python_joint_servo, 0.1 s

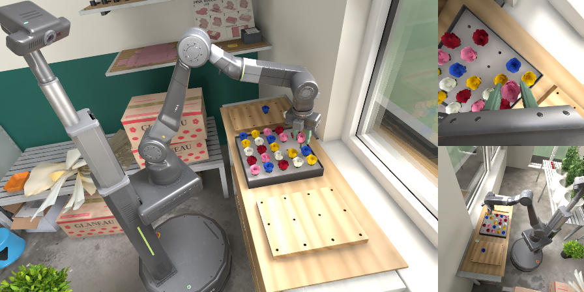R joints 38 39 65 5 71 -55, 490 -398 153, 11 3 -99, 26 -97 0, 35. Torso joints 456. Base. Camera -156 -852 751, 41 67 -62, 79 -60 -12
arm.servo_j([0.668, 0.684, 1.143, 0.094, 1.245, -0.958])
arm.gripper.move(0.035)
torso.move(0.456)
base.move(0.000, 0.000, 0.000)

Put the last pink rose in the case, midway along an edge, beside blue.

arm.servo_j([0.591, 0.712, 1.118, 0.093, 1.233, -0.882])
arm.gripper.move(0.033)
